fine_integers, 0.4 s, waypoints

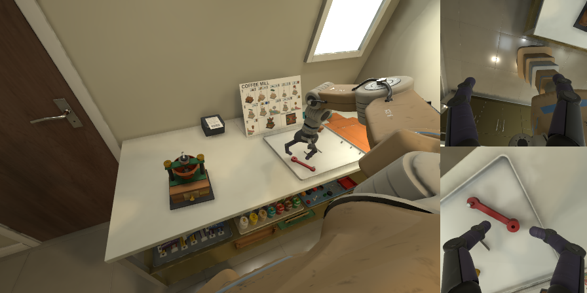R 303 -661 53, 0 1 -100, 75 66 1, 62, tips 0 -47 146, 0 32 133. L 317 296 438, 0 0 -100, 0 -100 0, 126, tips 0 75 146, 0 -74 147. Base. Head -36 42. Camera 87 -51 590, 60 -43 -67, -58 -81 0
30329,-66067,5310,-12914,-28587,-131,6228,0,-4669,14608,0,3219,13330,31683,29645,43844,-31398,-3,37,12610,0,7454,14602,0,-7404,14656,0,0,0,-6230,7292

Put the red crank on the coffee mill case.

29121,-66983,5484,-4625,-31072,-148,3621,0,-2913,12961,0,2076,13024,31667,29621,43860,-31404,-3,26,12610,0,7456,14602,0,-7404,14656,16,21,0,-6230,7292
